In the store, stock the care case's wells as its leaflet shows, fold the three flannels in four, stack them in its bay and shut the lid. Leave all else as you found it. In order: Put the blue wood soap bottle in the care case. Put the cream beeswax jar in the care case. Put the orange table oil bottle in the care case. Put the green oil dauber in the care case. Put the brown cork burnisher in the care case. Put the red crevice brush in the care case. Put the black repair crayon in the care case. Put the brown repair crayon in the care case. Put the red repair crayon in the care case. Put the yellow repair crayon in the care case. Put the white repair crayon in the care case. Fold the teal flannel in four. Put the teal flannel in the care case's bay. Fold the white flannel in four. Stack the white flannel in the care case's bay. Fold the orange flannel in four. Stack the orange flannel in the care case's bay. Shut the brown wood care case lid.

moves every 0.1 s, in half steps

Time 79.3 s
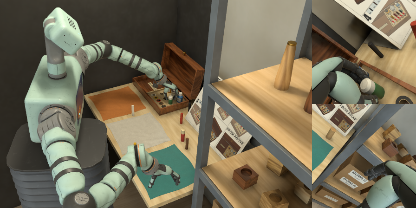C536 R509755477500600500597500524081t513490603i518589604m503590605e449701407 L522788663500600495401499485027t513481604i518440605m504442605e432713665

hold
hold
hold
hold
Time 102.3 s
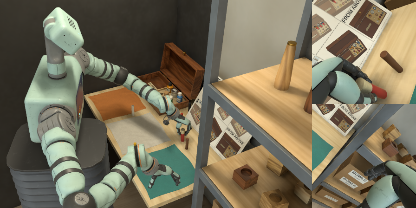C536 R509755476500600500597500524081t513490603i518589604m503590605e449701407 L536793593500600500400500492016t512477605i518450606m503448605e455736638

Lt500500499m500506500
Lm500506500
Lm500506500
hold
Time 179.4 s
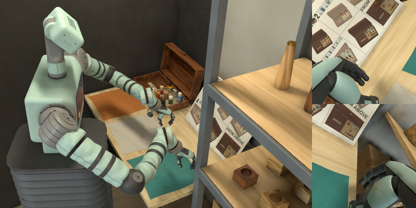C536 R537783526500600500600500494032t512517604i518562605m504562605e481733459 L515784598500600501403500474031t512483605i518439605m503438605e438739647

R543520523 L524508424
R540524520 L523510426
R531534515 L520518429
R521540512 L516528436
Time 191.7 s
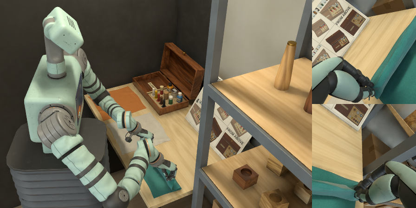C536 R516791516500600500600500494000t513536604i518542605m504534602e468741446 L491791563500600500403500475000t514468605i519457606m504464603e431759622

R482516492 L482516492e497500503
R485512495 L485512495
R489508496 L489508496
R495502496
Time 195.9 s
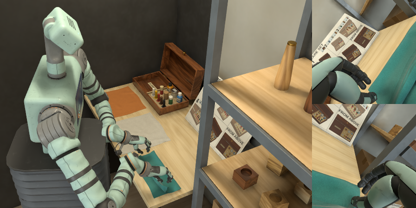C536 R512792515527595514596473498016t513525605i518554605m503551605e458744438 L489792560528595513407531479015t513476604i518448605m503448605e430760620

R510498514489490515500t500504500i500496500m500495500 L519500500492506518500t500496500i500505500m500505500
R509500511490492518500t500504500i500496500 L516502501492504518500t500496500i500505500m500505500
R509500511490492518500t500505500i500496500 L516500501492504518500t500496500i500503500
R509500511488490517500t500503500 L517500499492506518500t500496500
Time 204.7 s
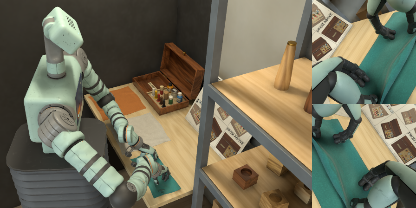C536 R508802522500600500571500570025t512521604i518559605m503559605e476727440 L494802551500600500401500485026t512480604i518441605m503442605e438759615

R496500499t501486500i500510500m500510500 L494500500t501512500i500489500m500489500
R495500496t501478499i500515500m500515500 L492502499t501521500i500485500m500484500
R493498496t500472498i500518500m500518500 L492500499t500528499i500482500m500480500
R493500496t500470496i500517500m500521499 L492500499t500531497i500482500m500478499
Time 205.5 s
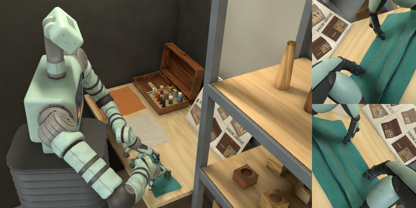C536 R506802521500600500571500570081t513487602i518585605m503591604e474728438 L491803550500600500401500485080t513516601i518415605m503409604e437759615

R492498497t500508502m500495501 L492500499t499489503m500506501
R493500496m500492501 L492498499t500493502i500502500m500508502
R495500496t500506501i500494501m500495501 L490500499t500493502i500504501m500503501
R493500496500500500500t500517502i500486501m500492501 L492500499t500488502i500507501m500504501
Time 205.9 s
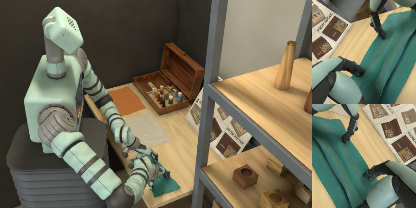C536 R505802520500600500571500570078t513495605i518584605m503587605e473728437 L490802550501600500401501485078t513505604i518416605m503413605e435760615

R493502496t501524502i500482501m500490501 L492500499t500487502i500508502m500505501
R493502496t500517502i500487501m500492501 L492502499
R494502494t500506500i500494500 L492502499t500495500i500503500m500503500
R496502494t500498499i500500499m500499500 L493502502t501499500i499501500m500501500
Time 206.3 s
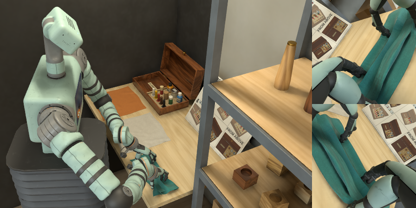C536 R504802519500600500571500570050t513512607i518571607m503579606e473728436 L488802550500600500401500485064t512496606i518422607m504416605e435760615

R496502494t500494499i500502500m500501500 L493500502t501502499i499499499
R495502496t500493499i500502500 L494500500
Rt500494499i500501500m500499500 L496500501500498500500t500503499
Rt500495499i500501499
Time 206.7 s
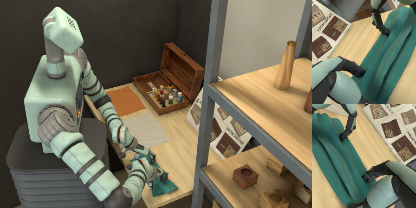C536 R503802518500600501571499570058t513506606i518573606m504581605e472728436 L487802550500600500401500485066t513497605i517420606m504415605e434760615

Ri500501499 Li500501500m500502500
Ri500501500 Lt500501500
Lt500501500
Rt500499500
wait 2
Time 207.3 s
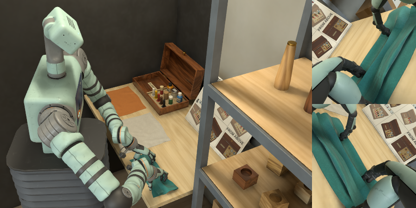C536 R503802518500600501571499570062t512503605i518574606m504581605e472728436 L487802550500600500401500485067t513499605i517421606m504416605e434760615

R500500500494500506500t500499500 L500498500499500508500
R500498500488500511500 L502496501497500516500t500501500
R501496503487500514500t500495499i500507499m499500500 L501494503496500518500t500505500i500496500
R501498503487500514500t500493499i500511499m499502500 L501494503498500518500t500506500i500495500m499501501
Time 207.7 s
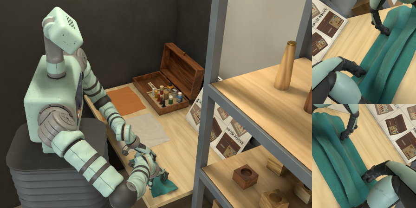C536 R504801518493600494571509570066t512500605i518577606m504581605e476725438 L488801550490600498402490485072t513502605i518419606m504415605e434761614

R500500500490500509500i499513499m499503501 L500498500498500512500
Ri499510499
Rm499504501 Lm499502501
Ri500502499 Li501499499
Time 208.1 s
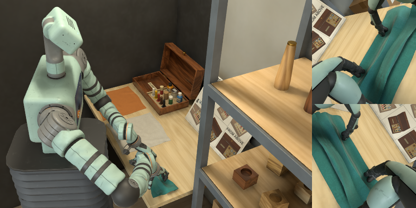C536 R503801518491599492570512570077t512495604i517588605m504583605e478723440 L488801550488599498402488485077t513505605i517416606m503415605e435761613

Ri500500499 L499502502i500500499
R502504501 L501502503m499503501
R506504502i500499499m499504500 L504502506
R508504503i501500499 L508502507i500500501
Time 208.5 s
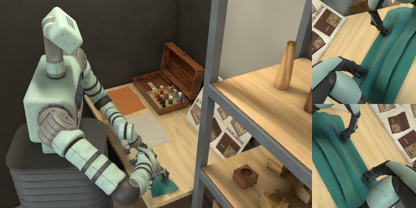C536 R504801519491599492570512570075t512495604i517584606m504582605e478723440 L488801550488599498402487485075t513505605i518416605m504418605e435760613

R511504506i501501498 L510502508
R513504506m499505501 L511502510i500501500m499500500
R513504506i500501497 L513502511m499499500
R513504506i500500499 L514502509m499498500
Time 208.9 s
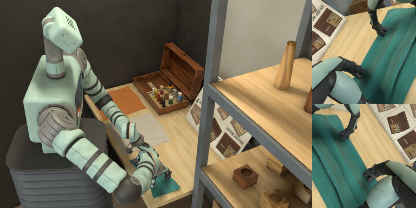C536 R507801520491599492570512570076t512495604i518585604m504583605e480723442 L491801551487599498402487485074t513505605i518417605m504420605e436760614

R513506505i500499501m498505500 L514502509m499497500
R511506504 L512502508m499496500
R509506503 L510502508m499496500
R508506503m498505500 L508502507m499495500e511494506
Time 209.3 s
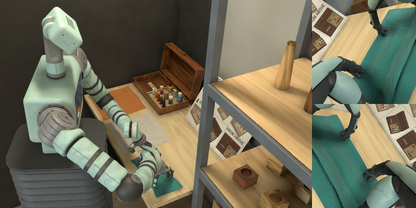C536 R509801521491599492570512570076t512495604i518584605m504584605e481723444 L493801553487599498402487485075t513505605i518417605m504418605e438759615

R506506502 L506502506
hold
Lm499496501
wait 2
R500498500t500507500i500493500m500495500 L499496502t500496499i500507500m499505500
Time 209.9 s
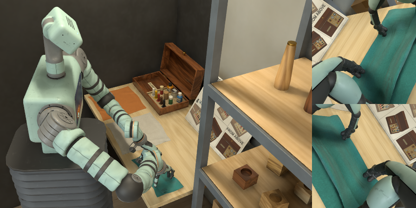C536 R510801522491599492570512570076t512495604i518584605m503585605e481723444 L494801553488599498402487485076t513505605i518417605m504416606e439758615

R500490500t500513500i500487500m500488500 L499488502t500490500i500513501m500511500
R501480498t500513500i500487500 L499478502t500489500i500513501
R497472497498502499500t500513500i500487500m500488500 L493472502t500489500i500512500m500512500
R489476490501506498500t500513500i500487500m500488500 L483476501501496498500t500490500i500510500m500512500
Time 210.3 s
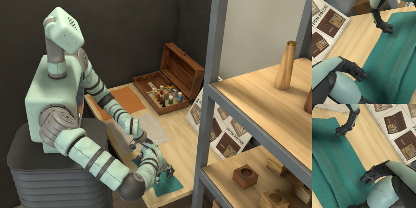C536 R510797521491599491571513569047t512510604i518568605m503571605e482721443 L493797554487599498402487485049t513493605i517432606m503429606e438759615

R486484480501512496500t500513500i500488500m500488500 L472484501502494494500t500490500i500510500m500512500
R485492476504516495500t500511500i500489500m500488500 L467492504502494494500t500491500i500512500m500512500
R486496474504516495500t500508500i500495500m500490500 L466498505502492494500t500490500i500506500m500506500
R486498474502516494500t500502500i500496500m500495500 L469500504502492494500t500490500i500506500m500506500e476508502
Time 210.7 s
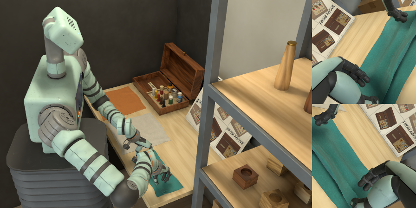C536 R507796515494600494579509561022t512522604i518556605m503557605e477722437 L487796554491600498403491479027t513482605i517443606m503442606e432761615

R484500473502516494500t500502500m500496500 L469500504502494494500t500497499i500505499m500502499e478506503
R484500473504516495500t501505499i500495499m500499500 L466500505503494492500t501490497i500510497m500507498e474506502
R484500473504516495500t500501500i500499500m500498500 L466500505502492494500t500498499i500502499m500501499e472506501
R484500478503514497500t501506498i500496499m500498499 L469500504502494494500t501490498i500505499m500503500
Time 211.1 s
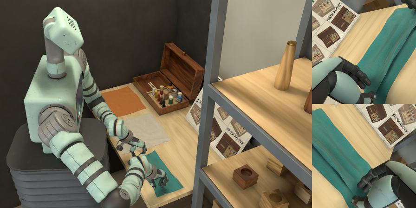C536 R504796510497600497586504551017t513525604i518553605m503555605e471725431 L480796555496600499404496474014t513475603i517450604m503446604e426763615

R487500481501512496500t501513496i499491497m500495498 L473500504502494494500t499503501i500495501m500499501
R490500486501510496500t500499500i500502500m500500501 L480500504t500498500i500500501m500501500
R493498489501506498500t499495502i500504501m500501501e492500491 L485498501501496498500t499504501i500495501m500499500
R496498494501504498500e499496496 L491498501
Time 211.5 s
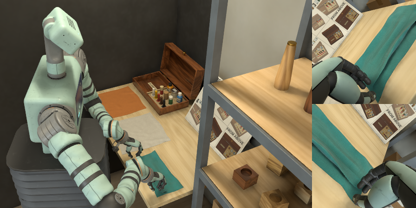C536 R502796506499600499589502545014t513527604i518553605m503554605e467726428 L476796556499600500404499471015t513474604i517447605m503446605e421764615

Re500498500
hold
hold
R497502501 L497504501
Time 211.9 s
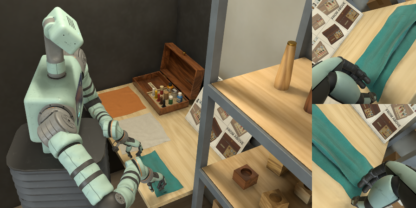C536 R502797506499600499590501544018t512524605i518554605m503554605e467726428 L476796556499600500404499471018t513476604i518445605m503445605e421763615

R500508500 L496510499
R500514500501498498500 L494516498501502498500
R498516499 L496518499
R497512501 L496514499
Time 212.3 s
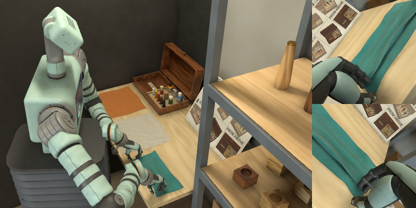C536 R502800506500600499589501545018t512524605i518554605m503554605e466727429 L476800555500600501404500471018t513476604i518445605m503445605e421763616

R499508502 L496508499498500499500
hold
R497498501502500501500
hold
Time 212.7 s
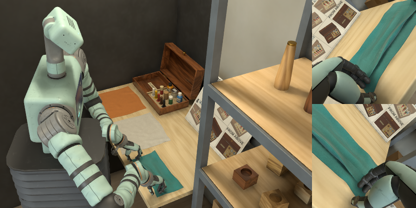C536 R502801506499600500589501545018t512524605i518554605m503554605e466728429 L476801555500600500404500471018t513476604i518445605m503445605e421763616

L497498501
hold
R500500500 L497500501
R500502500 L499502502
R497502501 L499504502
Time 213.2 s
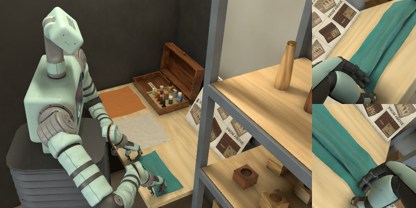C536 R502802506499600500589501545018t512524605i518554605m503554605e466728429 L476802555500600500404500471018t513476604i518445605m503445605e422763617

R497502501 L498504499
R497502501 L498502499
R497502501 L497502501
R498504499
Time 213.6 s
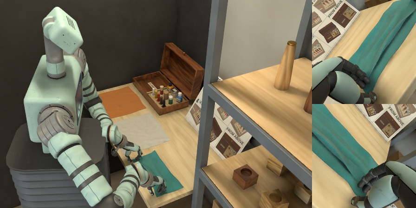C536 R502802507500600500589500545017t512524605i518554605m503554605e466729429 L476802555500600500404500471018t513476604i517445605m503445605e422763617

Lm500500501
R498502499i500501501m500501501
hold
Rt501500500m501502501
Ri500502501 Li501500501
Rt500504499i500498500m500498500 Lt500498500i500502500m500502500
Rt500506500i500495500m500496500 Lt500496500i500505500m500505500
Ri500494500m500495500 Li500506500
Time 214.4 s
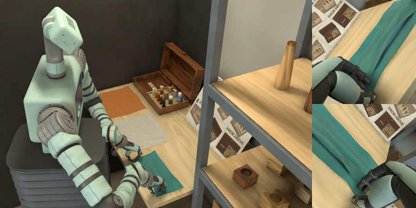C536 R503802507500600500589500545012t513528605i517551606m504552605e466729429 L476802555501600500404500471012t513474604i518448605m503449605e422763617

Rt500504500i500494500m500495500 Lt500497500m500505500
Rt500505500i500494500m500495500 Lt500497500i500505500m500505500
Rt500505500i500494500m500495500 Lt500497500i500506500m500505500
Rt500505500i500494499m500495500 Lt500497500i500506500m500505500
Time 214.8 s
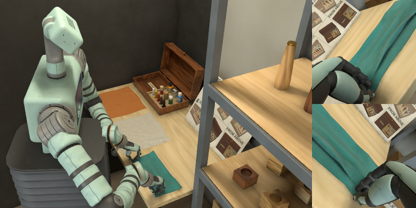C536 R503802507500600500589500545000t513533605i518545606m504546605e466729429 L476802555501600500404500471003t513470604i518454606m503454605e422763617

Rt500505500i500493499m500495500 Lt500497500i500506499m500505500
Rt500506500i500494498m500495500 Lt500496500i500506498m500505500
Rt500507499m500495500 Li500505498m500505500
Rt501509498i500498499m500498499 Lt500495500i500503499m500505500
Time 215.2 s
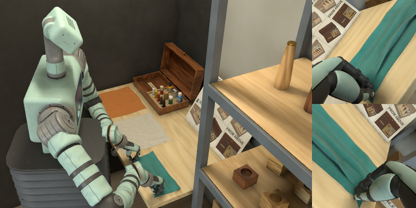C536 R502802507500600500589500545000t512534606i518541605m504542606e466729429 L476802555500600500404500471000t513469605i518460604m503459605e422763617

Rt502519493i499490496m500494497 Lt500494500m500499500
Rt504529487i498483492m500491495 L498502499
Rt504530485i497481490m501491495 Lt500492499
R500502500 L499502502t500492499i499500500m500501500
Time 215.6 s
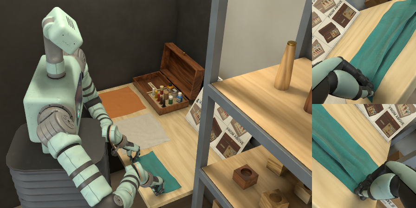C536 R502803507499600500589501545000t511543603i518538604m502539604e466729429 L475802555500600500404500472000t512466606i518459605m503458605e422763616

R500502500m502493496 Lt502486495i499506498m500505498
Rt505524488 Lt503477489i498513494m501508496
Lt504470485i498520490m501512495
R500504500t505523488i498485492 Li497520490
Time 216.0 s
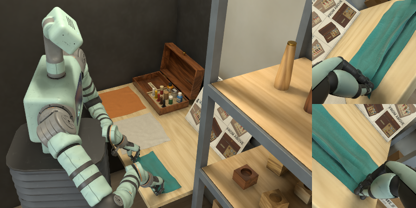C536 R502803507499600500589500545000t511543603i518538604m503540604e466729429 L476802555500600500404500471000t512460604i518459605m504461605e422763617

Lt504474487
hold
R498502499m501492496 L498502499
hold
Rt505524487i497484491m501491495
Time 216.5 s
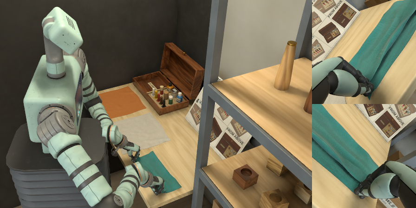C536 R502803507499600500589500545000t512542604i518539604m505540605e466729429 L476802555500600500404500471000t512460604i518461605m504462605e422763617

R500504500m499491495
hold
hold
hold
Rm502492496
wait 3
R496496499 L497494501
